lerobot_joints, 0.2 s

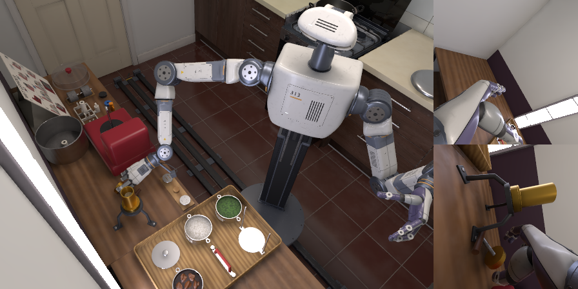R joints 35 77 -85 93 -25 -52 89, 473 -608 64, 22 -68 -70, 96 0 29, 73, tips 15 3 124, 24 91 125, 6 91 125, -10 40 66, -21 39 60. L joints 11 27 38 134 71 -84 81, 463 307 461, 45 -88 -13, -86 -47 21, 96, tips 15 12 123, 21 -106 124, 4 -106 125, -13 -107 122, -28 -104 102. Torso joints 846. Base. Camera 1044 -8 1270, -60 -21 -77, -37 93 4
{"right_j1.pos": 34.8, "right_j2.pos": 77.3, "right_j3.pos": -84.7, "right_j4.pos": 92.6, "right_j5.pos": -25.1, "right_j6.pos": -52.5, "right_j7.pos": 88.7, "right_grip.pos": 76, "right_thumb_x.pos": 15.0, "right_thumb_y.pos": 2.8, "right_thumb_z.pos": 124.5, "right_index_x.pos": 23.7, "right_index_y.pos": 90.6, "right_index_z.pos": 125.2, "right_middle_x.pos": 6.2, "right_middle_y.pos": 91.4, "right_middle_z.pos": 124.8, "right_ring_x.pos": -9.8, "right_ring_y.pos": 39.8, "right_ring_z.pos": 65.8, "right_little_x.pos": -21.0, "right_little_y.pos": 38.7, "right_little_z.pos": 59.8, "left_j1.pos": 11.1, "left_j2.pos": 27.1, "left_j3.pos": 38.0, "left_j4.pos": 134.1, "left_j5.pos": 71.0, "left_j6.pos": -83.6, "left_j7.pos": 81.2, "left_grip.pos": 100, "left_thumb_x.pos": 15.0, "left_thumb_y.pos": 12.0, "left_thumb_z.pos": 123.1, "left_index_x.pos": 21.1, "left_index_y.pos": -105.6, "left_index_z.pos": 124.2, "left_middle_x.pos": 4.0, "left_middle_y.pos": -106.2, "left_middle_z.pos": 125.3, "left_ring_x.pos": -12.6, "left_ring_y.pos": -106.9, "left_ring_z.pos": 121.5, "left_little_x.pos": -28.2, "left_little_y.pos": -104.4, "left_little_z.pos": 102.2, "t1.pos": 845.5, "forward.pos": 0.0, "left.pos": 0.0, "turn_left.pos": 0.0}

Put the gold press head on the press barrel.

{"right_j1.pos": 34.7, "right_j2.pos": 77.0, "right_j3.pos": -84.4, "right_j4.pos": 90.7, "right_j5.pos": -25.0, "right_j6.pos": -50.2, "right_j7.pos": 90.4, "right_grip.pos": 68, "right_thumb_x.pos": 15.0, "right_thumb_y.pos": 6.8, "right_thumb_z.pos": 124.5, "right_index_x.pos": 23.7, "right_index_y.pos": 84.6, "right_index_z.pos": 125.2, "right_middle_x.pos": 6.2, "right_middle_y.pos": 86.4, "right_middle_z.pos": 124.8, "right_ring_x.pos": -9.8, "right_ring_y.pos": 39.9, "right_ring_z.pos": 65.6, "right_little_x.pos": -20.8, "right_little_y.pos": 39.1, "right_little_z.pos": 59.7, "left_j1.pos": 11.1, "left_j2.pos": 27.1, "left_j3.pos": 38.0, "left_j4.pos": 134.1, "left_j5.pos": 71.0, "left_j6.pos": -83.6, "left_j7.pos": 81.2, "left_grip.pos": 100, "left_thumb_x.pos": 15.0, "left_thumb_y.pos": 12.0, "left_thumb_z.pos": 123.1, "left_index_x.pos": 21.1, "left_index_y.pos": -105.6, "left_index_z.pos": 124.2, "left_middle_x.pos": 4.0, "left_middle_y.pos": -106.2, "left_middle_z.pos": 125.3, "left_ring_x.pos": -12.6, "left_ring_y.pos": -106.9, "left_ring_z.pos": 121.5, "left_little_x.pos": -28.2, "left_little_y.pos": -104.4, "left_little_z.pos": 102.2, "t1.pos": 845.5, "forward.pos": -0.2, "left.pos": -0.2, "turn_left.pos": 0.0}
